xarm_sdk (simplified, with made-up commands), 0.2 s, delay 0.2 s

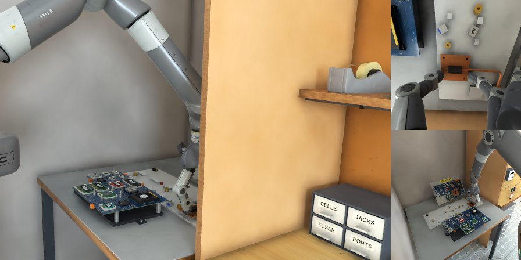R 496 -369 40, 0 0 -100, 87 -50 0, 54, tips 0 -40 176, 30 125 157, 0 37 178, -30 124 157. Base. Camera -464 -777 437, 90 40 -18, 41 -91 4
arm.set_servo_cartesian([495.8, -369.3, 39.5, -180.0, 0.1, 60.0])
arm.set_gripper_position(301)
arm.move_thumb(0.0, -40.2, 175.6)
arm.move_index(30.3, 124.9, 156.8)
arm.move_middle(0.0, 37.1, 177.6)
arm.move_ring(-30.3, 124.4, 156.6)
base.move(0.0, 0.0, 0.0)

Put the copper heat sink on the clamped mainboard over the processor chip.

arm.set_servo_cartesian([495.7, -369.3, 37.1, -180.1, 0.0, 60.0])
arm.set_gripper_position(257)
arm.move_thumb(0.0, -35.2, 175.6)
arm.move_index(30.3, 124.3, 156.6)
arm.move_middle(0.0, 33.1, 177.6)
base.move(0.1, 0.0, 0.0)
